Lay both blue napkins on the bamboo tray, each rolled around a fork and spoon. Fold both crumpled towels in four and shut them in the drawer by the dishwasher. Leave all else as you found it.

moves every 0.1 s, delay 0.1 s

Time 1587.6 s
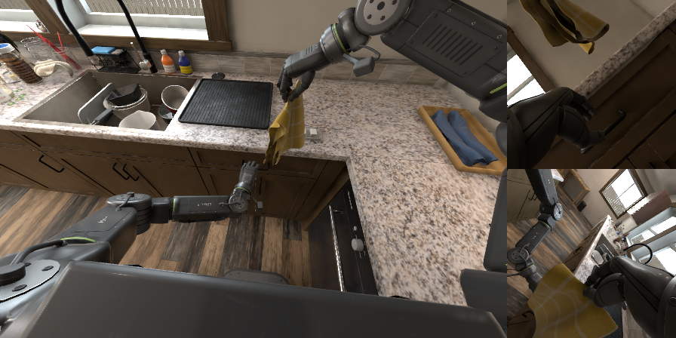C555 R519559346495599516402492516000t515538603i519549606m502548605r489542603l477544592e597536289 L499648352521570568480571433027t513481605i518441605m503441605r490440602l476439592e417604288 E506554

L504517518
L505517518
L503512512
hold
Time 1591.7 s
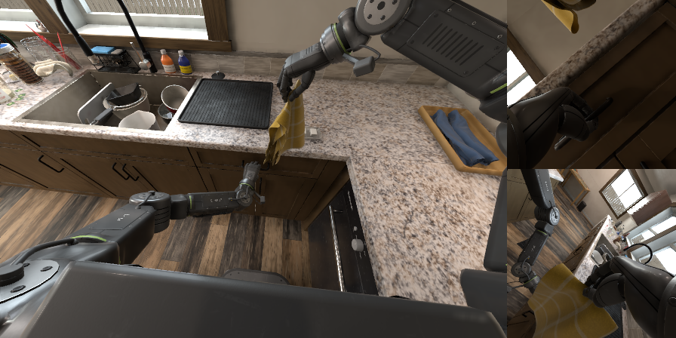C555 R519559346495599516402492516000t515538603i519549606m502548605r489542603l477544592e597536288 L502660363521570568480571433000t513461601i518454604m504456602r490454603l477452592e429606290 E506554

Lt503481489i498513494m500502499l500502500
Lt503482490i500513494
Lt504476486i500516492m500504498r500502500l501502499
Li502516493l501503499
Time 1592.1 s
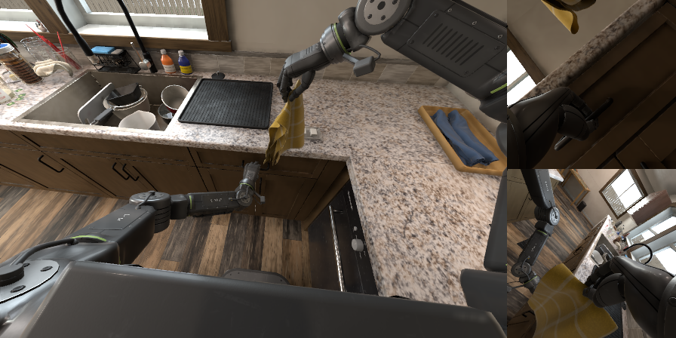C555 R519559346495599516402492516000t515538603i519549606m502548605r489542603l477544592e597536288 L502660363521570568480571433000t513461601i515455604m504456602r490456603l476454592e429606290 E506554

Ll501502499
Lt504476485
Li501517492m500504499
hold
Li501518491
Lt504475485
Lr500501500
hold
Lm500504498
hold
Lt504474484
L499498494
L499498489
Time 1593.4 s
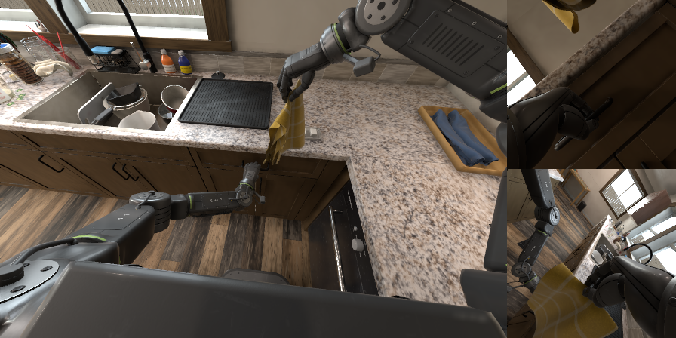C555 R519559345495599516402492516000t515538603i519549606m502548605r489542603l477544592e597536288 L502660363521570568480571433000t513461601i516455604m504459603r490459603l476454592e429606290 E506554

L498498481
L497497473
L497497467
L496497466
